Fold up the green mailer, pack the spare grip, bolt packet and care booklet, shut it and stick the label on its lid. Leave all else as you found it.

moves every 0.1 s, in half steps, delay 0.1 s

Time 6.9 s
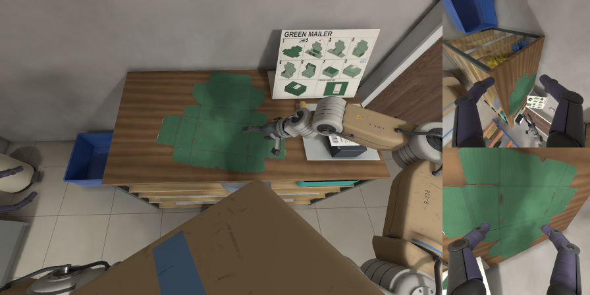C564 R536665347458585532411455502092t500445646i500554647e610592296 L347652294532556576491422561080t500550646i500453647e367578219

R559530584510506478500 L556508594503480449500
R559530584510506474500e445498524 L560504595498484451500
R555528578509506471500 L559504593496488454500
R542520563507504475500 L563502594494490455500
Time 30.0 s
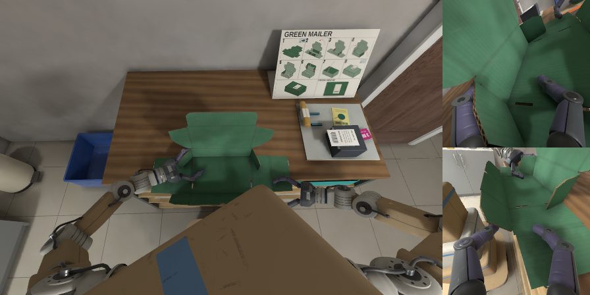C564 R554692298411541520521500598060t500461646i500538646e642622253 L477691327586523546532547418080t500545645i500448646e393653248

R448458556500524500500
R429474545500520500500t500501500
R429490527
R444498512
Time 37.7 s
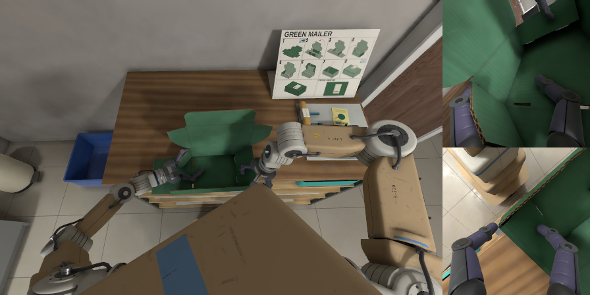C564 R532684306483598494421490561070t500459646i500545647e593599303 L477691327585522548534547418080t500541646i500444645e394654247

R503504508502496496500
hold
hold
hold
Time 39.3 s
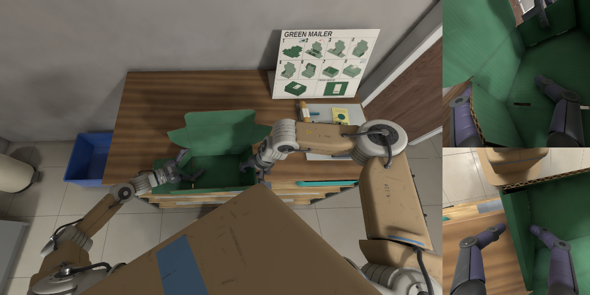C564 R532690316485599499402485514038t500474645i500529645e590600304 L477691327585522548534547418080t500541646i500444645e394654247

R502510516505474494500t500506499i500490498
R503508512504480495500t500506499i500489498
R506504507502490496500t500507499i500488498
R509502504501496498500t500506499i500486497
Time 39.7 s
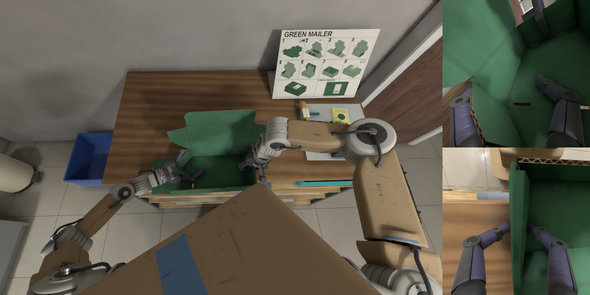C564 R531692319489599499401489495026t500481644i500523645e585600304 L477691327585521548534547418080t500541646i500444645e394654247

R512502503t500506499i500484496
R513502501t500506498i500482495
R513502501t500506498i500480494
R513502501i500479494
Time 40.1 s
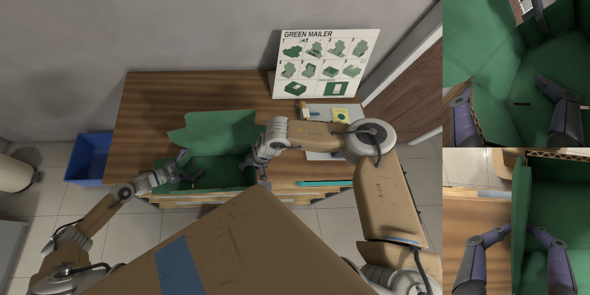C564 R532692319489599499401489492022t500485644i500524645e585599304 L477691327585521548534547419080t500541646i500444645e394654247

R513502501t500506497i500477492
Rt500506497i500476491
Rt500507497i500474490
Ri500473490
Rt500508497i500472489
Ri500471488
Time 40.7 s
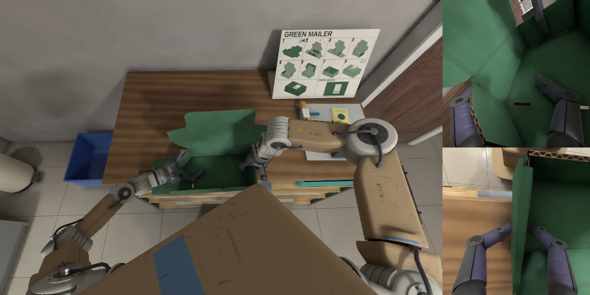C564 R532692319488599499401488492021t500486643i500524645e586599304 L477691327585521548534547419080t500541646i500444645e394654247

Rt500509496i500470488
Rt500510496i500469487
Rt500511495i500468486
Ri500466485
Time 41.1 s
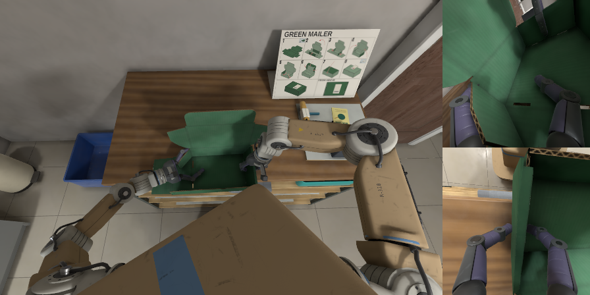C564 R532692319488599499401488492021t500487643i500524645e586600304 L477691327585521548534547419080t500541646i500444645e394654247

Rt500512494i500465484
Ri500464483
Rt500513494i500464483
Ri500463482
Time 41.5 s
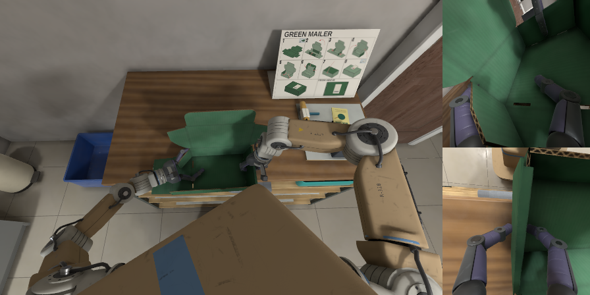C564 R532692319488599499401488492020t500487643i500523645e586600304 L477691327585521548534547419080t500541646i500444645e394654247

hold
Rt500513493
R508502501i500467484
R504500500t500513494i500471486
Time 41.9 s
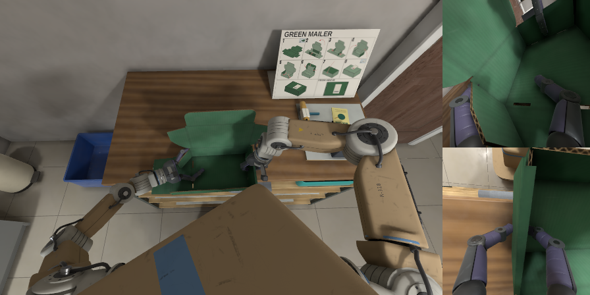C564 R533693319489599499401489493011t500488642i500516643e586600304 L477691327585521548534547419080t500541646i500444645e394654247

R501498498t500516493i500471486
R497498497t500516493i500475487
R494498495t500515494i500479490
R492498494t500509497i500487495
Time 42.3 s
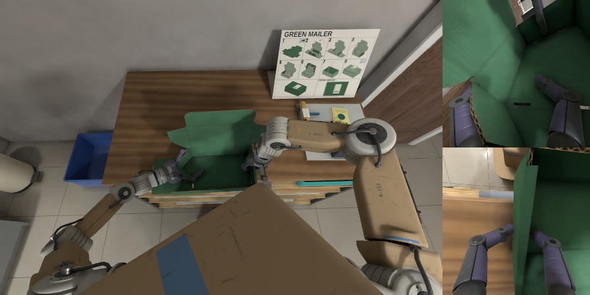C564 R533693319490599499401490493003t500490642i500509642e585600304 L477691327585522547533547418080t500541646i500444645e393654247

R492498494t500510496
Rt500514494i500485493
Rt500517492i500482490
Rt500519491i500479488
Rt500520490i500477487
R498498499500500500500
hold
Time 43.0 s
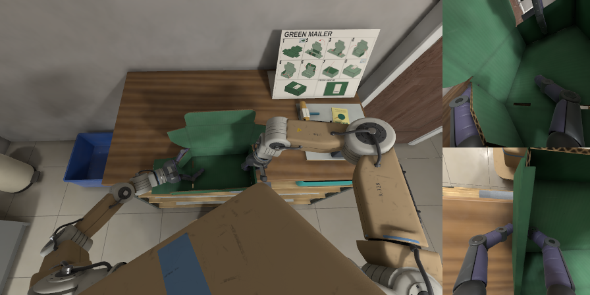C564 R533693319490600500401490493003t500489643i500509643e585600304 L477691327585522547533547418080t500541646i500444645e393653247

hold
hold
R500498500500500500500
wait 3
R501498498
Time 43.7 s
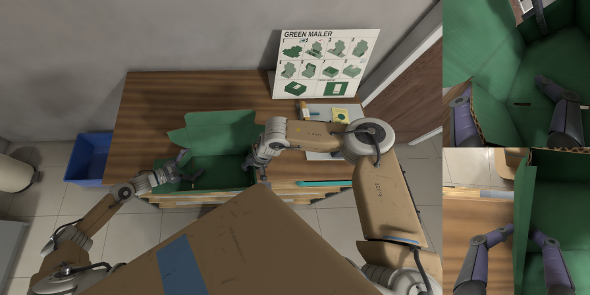C564 R533693319491600500401491493003t500490643i500510643e584599304 L477691327585522547533547418080t500541646i500444645e393654247

hold
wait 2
Rt500515493i500480490
R495498498t500506498i500492497
R491498496499500502500t500499500i500501500
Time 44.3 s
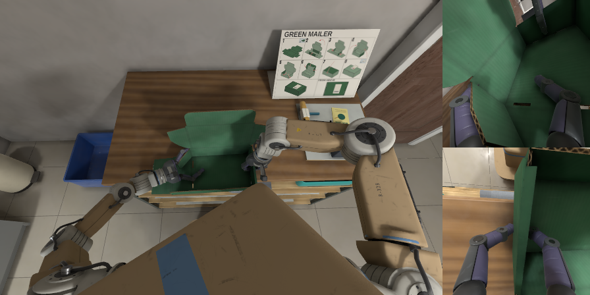C564 R533693319491600500401491493003t500490643i500510644e585599304 L477691327585522547533547418080t500541646i500444645e393654247

R492500494t500498500i500503500
R494500495t500497499i500505500
R495500496499500502500t500491500i500511501
Rt500489501i500511502
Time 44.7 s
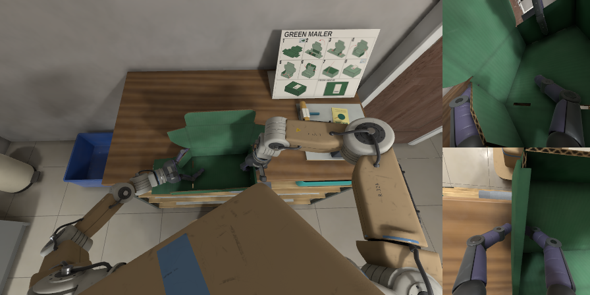C564 R532693319490600499401490493012t500484644i500513644e584600304 L477691327585522547533547418080t500541646i500444645e393654247

Rt500489502i500509503
Rt500496502i500506502
Rt500500501
R501496498
R504482500
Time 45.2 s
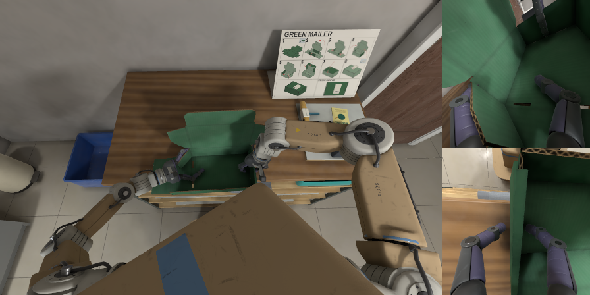C564 R531693319490599499401490493033t500474646i500524646e584600304 L477691327585522547533547418080t500541646i500444645e393654247

R510466502500504500500
R509450504499520502500
R505440504497538503500
R503432503492556503500e517460497
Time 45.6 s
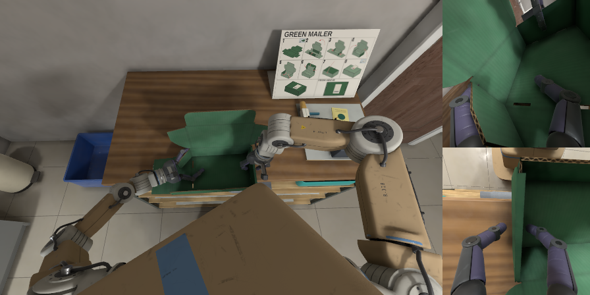C564 R533687319489599500401489499033t500475646i500524646e587596304 L477691327585522547533547418080t500541646i500444645e393654247

R504424502491568505500e517450492
R511442490490570507500e529462489
R520474474489564506500e542496490
R521498472491550505500e541510492
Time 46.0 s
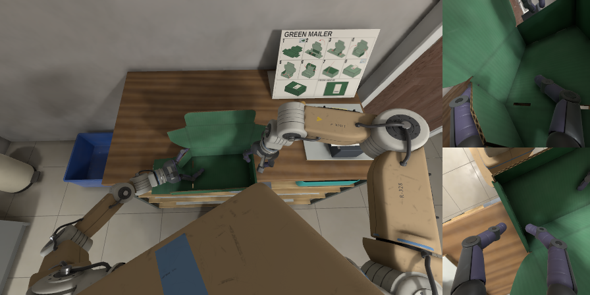C564 R534673319486599500410487542033t500475646i500524646e592588303 L477691327585522547533547418080t500541646i500444645e394653247

R515510481494532504500e528518495
R507524490497516503500e516520498
R502532496
R501526498
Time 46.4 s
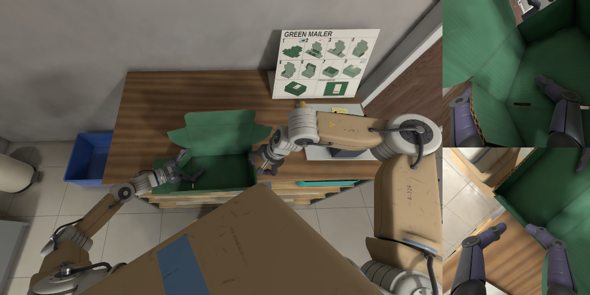C564 R537675315482598499425487565033t500475646i500524646e598591301 L477691327585522547533547418080t500541646i500444645e393654247

R503520497i500502502
R503504497
R499486497i500503504
R477470503498496504500
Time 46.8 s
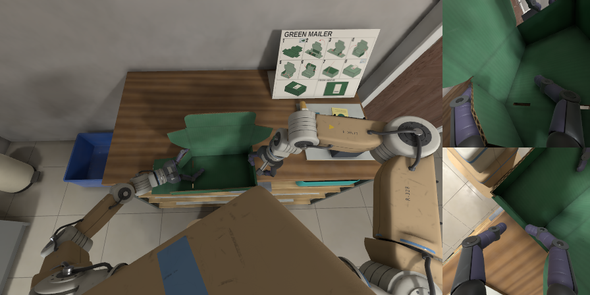C564 R537676315481598500425486565033t500475646i500524645e598592301 L477691327585522548533547419078t500540646i500445645e393654247

R450462508500490509500
R422470513502484516500i500499500
R404486518503480523500i500499499
R407514521505480527500
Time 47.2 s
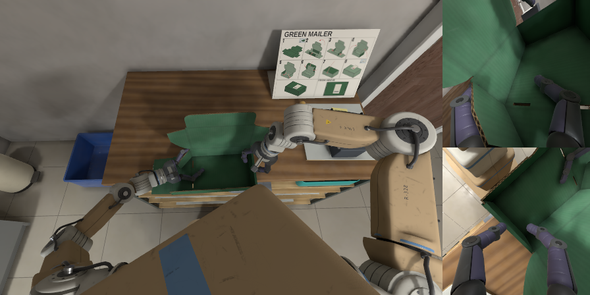C564 R527670317476597499422481560035t500475646i500526648e593590302 L477691327585522547533547418078t500540645i500445645e393654247

R421544519505480527500i500499499
R449574516506484525500e489564504
R475594513506488520500e501570498
R492588507504494515500
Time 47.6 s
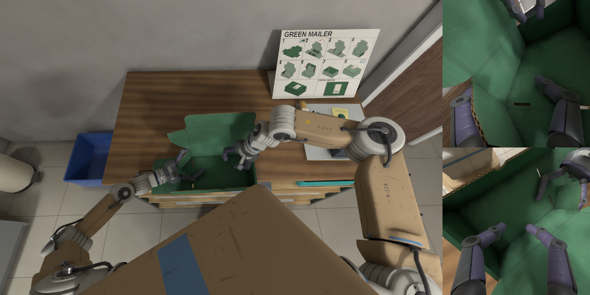C564 R510678320460591497419466549034t500475646i500525647e587599304 L477691327585522547533547418078t500540646i500446646e393654247

R499568502503496508500
R500548500
R501538498501500503500
R501528498t500497501
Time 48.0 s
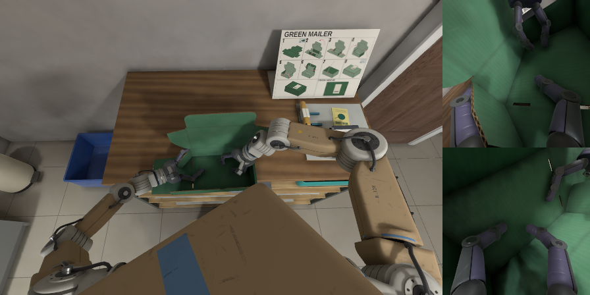C564 R509692322454589497420460545031t500477645i500525646e587610303 L477691327585522547533547418078t500540646i500446646e393654247

Rt500493503
R497518503t500489504
Rt500487505
Rt500485506 Li500505501
Rt500484506 L497526497
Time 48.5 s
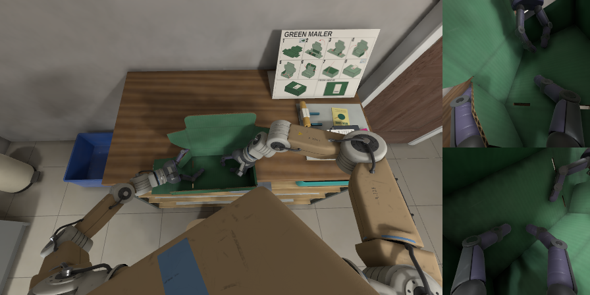C564 R509694321453588497420460545026t500482642i500525646e588611303 L477691327585522548533548419077t500540646i500446646e394654247

Rt500482507 L497520497
Rt500481507 L495516496500500509500t500511500i500505501
Rt500480507 L495510498496500509500
Rt500479506 L492506499482500510500t500513500i500505501
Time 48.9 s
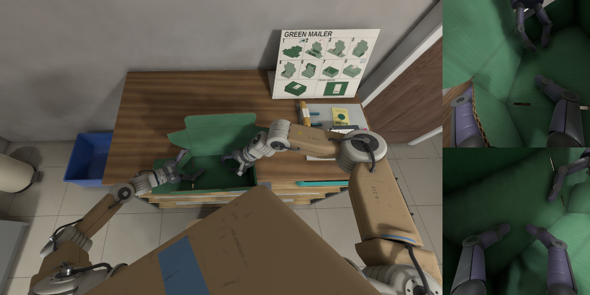C564 R509693321453588497420460545028t500481644i500525646e588610303 L477691327585523548533547418078t500541646i500447646e393654246

Rt500478506 L487500499469500510500t500514500
Rt500477505 L485494500461502509500t500513500
Rt500476505 L479490504455504508500t500510499i500501500
Rt500476505 L456490504455518506500t500499500i500499500
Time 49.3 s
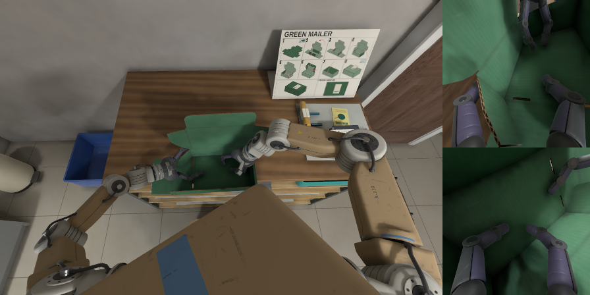C564 R509693322453588496420460545029t500479644i500525646e587610303 L474690327583538541531529410088t500555646i500451647e391650250

Rt500476505 L428490503458530505500t500495500i500499500
Rt500476505 L407488493463530503500
L398488478472522503500
Rt500476505 L398494458485508500500
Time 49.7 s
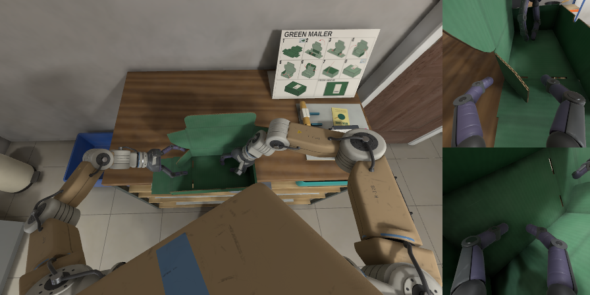C564 R508693322453588496420460545030t500478644i500525646e587610303 L459689326587548514515503401085t500552646i500450647e388639263

L406500440493498497500
Rt500475505 L425504413499490493500
L452504397502486490500
L487504393501482492500e449478369
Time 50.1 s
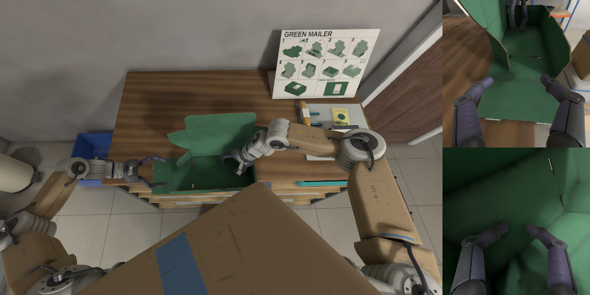C564 R508693322453588496420460545031t500477645i500525646e587610303 L441689312588546515518499402085t500551646i500450647e379633254

L519500405501480494500
L547496455502478496500
L560498512501476498500
L550498560501476498500
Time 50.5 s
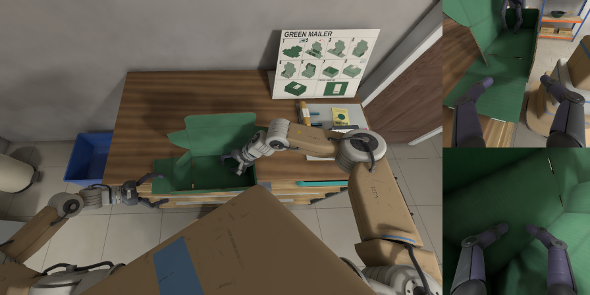C564 R508692322453588497420460545031t500477645i500525646e587610303 L446689298586543528532499405085t500551646i500450647e371630232

L534498581500478500500
L540498577
L562498561500500500500t500499501
L581498539500520500500t500498501
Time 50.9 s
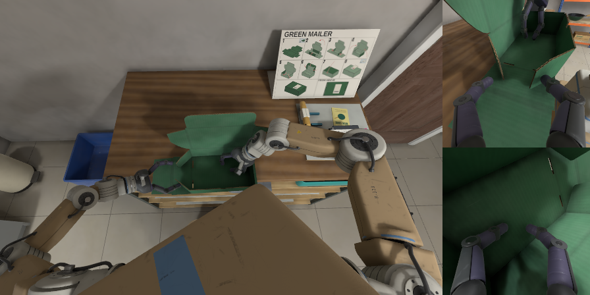C564 R508692322454588497420460545031t500477645i500525646e587610303 L455689314582543538542499409085t500552646i500450647e377639236

L588498518500538500500
L588498500499548502500
L580498488499546502500
L581500486500534500500i500502500
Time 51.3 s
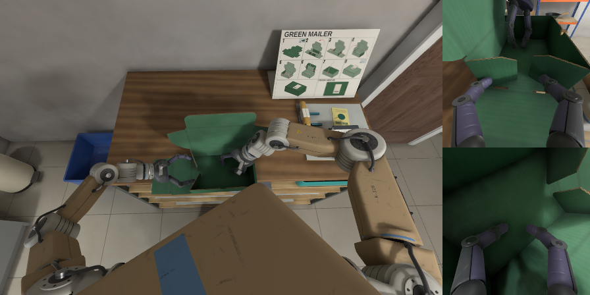C564 R508692322454588496420460545031t500477645i500525646e587610303 L472689316589543515517499401084t500549647i500449646e388644254

L577500495500516500500t500501499i500501500
L555500499t500502499
L529498500
L496498498t500502500
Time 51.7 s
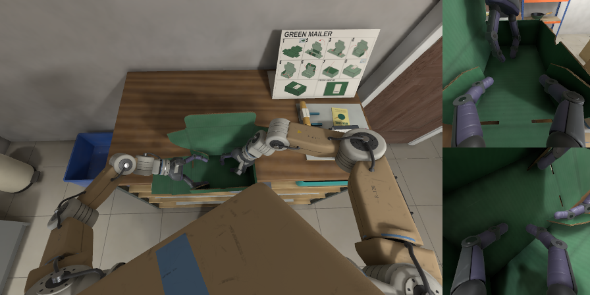C564 R508692322453588496420460545031t500477645i500525646e587610303 L485689315590543505506498400082t500550646i500451647e397646265

L469498495
L435494493500498500500
L406492490500496500500t500501500i500499500
L390490485500494500500
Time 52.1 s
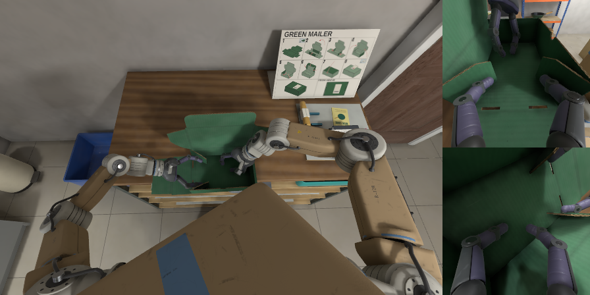C564 R508692322453588496420460545031t500477645i500525646e587610303 L476689314590543506507499400083t500551646i500451647e394645263

L390492476500490500500e434464446
Rt500476504 L410494451501476498500e423460404
L434496422502462496500t500499500e419448364
L455496401503454493500e429434351
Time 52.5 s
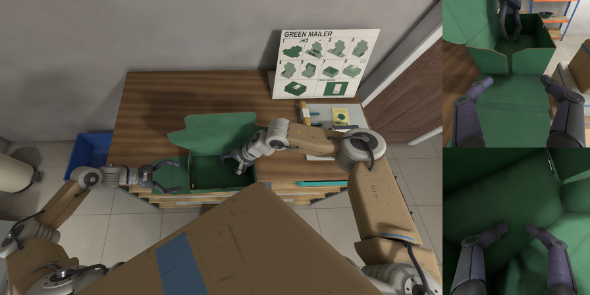C564 R508692322453588496420460545031t500477645i500525646e587610303 L455688307589543517520499402084t500551646i500450647e380638249

Rt500476504 L468498396504454491500
L482508393507458485500
L498524389510464478500
L514548405514470473500
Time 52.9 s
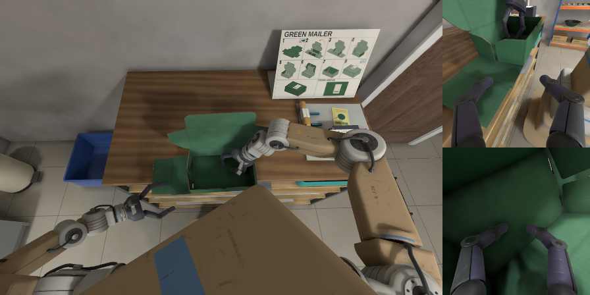C564 R508692322453588497420460545031t500477645i500525646e587610303 L449689287582535544547499412084t500550646i500450647e368624224

L531574433519474472500
L539580476519480473500
L539562524513486482500
L530540555507492490500
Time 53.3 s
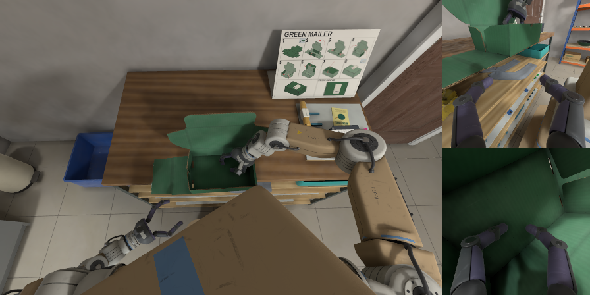C564 R508693322453588497420460545031t500477644i500525646e587610303 L455703277579513561561499421084t500550646i500450647e379640209

L516516562
Rt500477504 L506500549500500500500
Rt500477505 L503496523
hold
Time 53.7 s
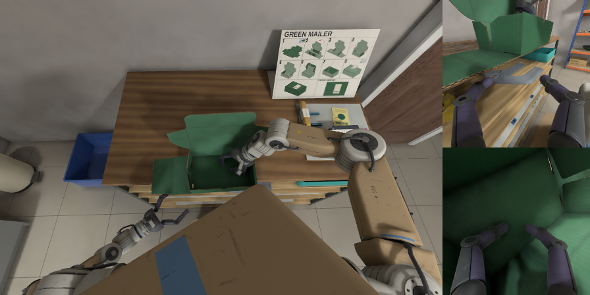C564 R508693322453588497420460545031t500477644i500525646e587610303 L458706288578509563563499422084t500550646i500450647e387650213

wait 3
L502500501
hold
hold
L502498501
hold
hold
L506480507503498499500t500488500i500512500
L510460511t500499500i500502500
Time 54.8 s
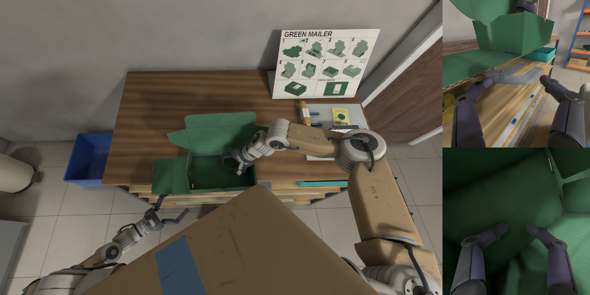C564 R508693322453588497420460545031t500477644i500525646e587610303 L458706288577509562563499422084t500550646i500450647e387650214

L509440515501506503500t500498500i500503500
L508430517496518509500t500495500i500505500
Rt500476505 L509424524490530517500i500505500
L510426526487540523500t500498500i500505500
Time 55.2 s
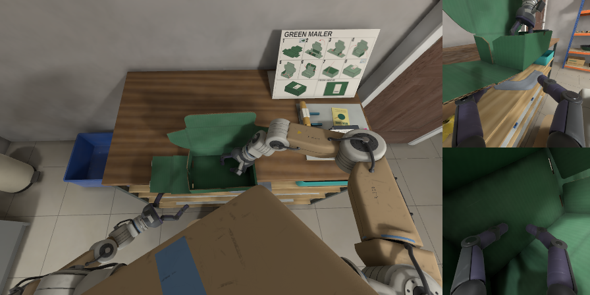C564 R508693322453588497420460545031t500477644i500525646e587610303 L460695290580512559559500419072t500545646i500456647e381644215

L510424526488548527500t500499500
L511422525491550529500t500499500i500502500
L515428524499548530500
L524436524510548531500
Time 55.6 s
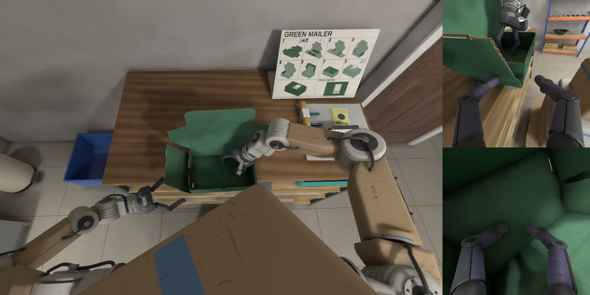C564 R508693322453588497420460545031t500477645i500525646e587610303 L462681295590531531532501405063t500540646i500461647e372631231

L532446521521546531500t500499500i500502500
L536456518527544532500i500501500
L534478513530544531500
L529496504529544533500
